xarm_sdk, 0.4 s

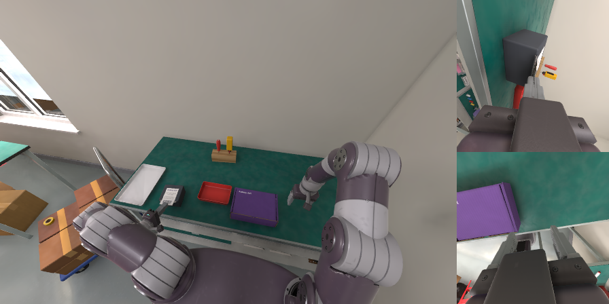R 440 -243 212, 1 0 -100, 2 -100 0, 71. L 350 453 85, 96 -15 -24, 25 3 97, 0. Base. Head 12 44. Camera 22 18 908, 70 14 -70, 20 -98 0
right.set_servo_cartesian([440.3, -242.8, 212.0, 179.8, -0.5, 1.2])
right.set_gripper_position(645)
left.set_servo_cartesian([349.7, 453.3, 85.0, 104.0, 3.8, 82.1])
left.set_gripper_position(3)
base.move(0.0, 0.0, 0.0)
head.move(11.6, 44.2)

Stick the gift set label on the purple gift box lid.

right.set_servo_cartesian([440.5, -242.3, 211.9, 179.8, -0.5, 1.2])
left.set_servo_cartesian([340.3, 454.4, 104.5, 104.2, 4.0, 82.2])
left.set_gripper_position(0)
base.move(-0.1, 0.0, 0.0)
head.move(11.7, 44.2)
